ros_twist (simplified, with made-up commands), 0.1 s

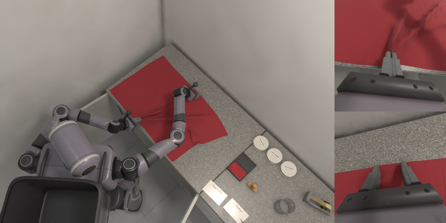R 622 -580 896, 44 -50 -74, -73 -68 2, 54. L 395 -234 926, 49 -54 -68, -74 -68 0, 3. Camera -214 -472 2509, 39 4 -92, 6 -100 -1

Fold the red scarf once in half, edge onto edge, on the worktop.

right_twist: {linear: {x: 0.000, y: 0.000, z: -0.011}, angular: {x: 0.00, y: 0.00, z: 0.00}}
right_gripper: {position: 0.054}
left_twist: {linear: {x: 0.000, y: 0.000, z: 0.000}, angular: {x: 0.00, y: 0.00, z: 0.00}}
left_gripper: {position: 0.000}
